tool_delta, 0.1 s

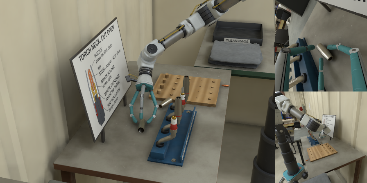R -3 832 1278, -10 58 -81, 7 82 57, 45, tips 0 -29 200, 25 14 199, -25 14 199. Base. Camera 869, -1 48 88, 100 2 0

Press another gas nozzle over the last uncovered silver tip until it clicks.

R498500503500500500501t500500500i500500500m500500500 B500500500
